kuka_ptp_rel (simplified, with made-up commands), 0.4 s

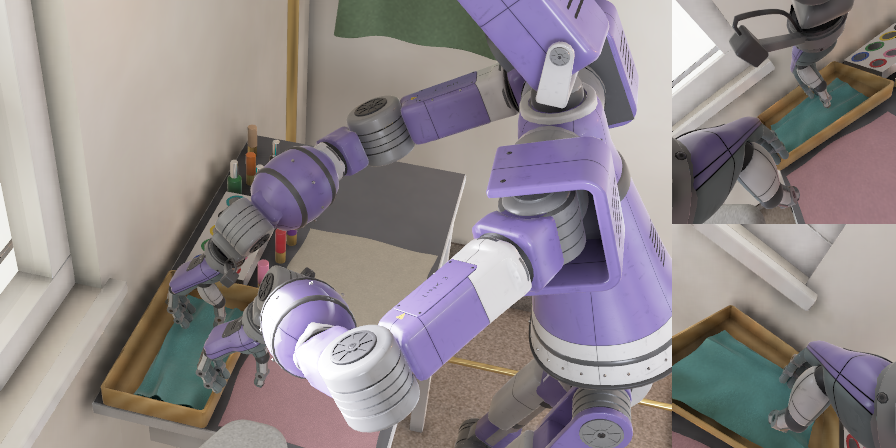R joints 79 -2 -85 59 37 -69 69, 546 96 55, -16 0 -99, 99 0 -16, 41, tips 15 19 124, 21 75 125, 4 75 125, -12 76 122. L joints 87 62 -100 117 38 -58 73, 433 223 87, -13 0 -99, -99 1 13, 42, tips 15 -19 124, 21 -75 125, 4 -76 125, -12 -76 122. Torso joints 495. Base. Camera 66 1254 1281, 17 -76 -63, -97 -25 4

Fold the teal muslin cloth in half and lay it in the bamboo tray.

R: PTP_REL {A1 -0.09, A2 4.39, A3 2.21, A4 2.53, A5 4.10, A6 -1.33, A7 -4.23}
R: GRIP(42.0)
L: PTP_REL {A1 2.31, A2 -6.63, A3 1.47, A4 -12.02, A5 11.41, A6 0.78, A7 -9.26}
L: GRIP(41.1)
